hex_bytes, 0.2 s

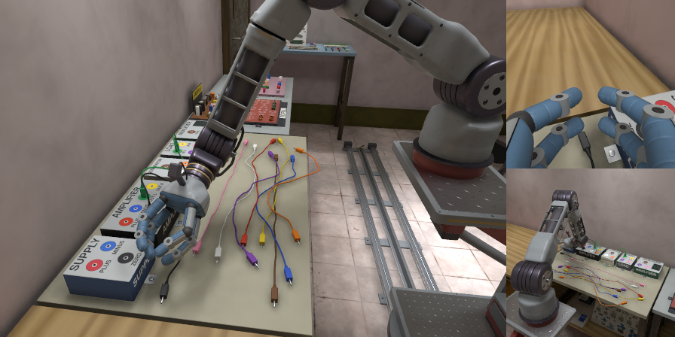R -164 417 436, -35 42 -84, -93 -2 37, 16, tips 18 -16 147, 18 16 147, -18 16 147, -18 -16 147. Base. Camera 514, 1 49 87, 100 -2 0

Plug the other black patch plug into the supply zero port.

7437ED83B7C98D5849E03800800800800800800800800800800800800800800800
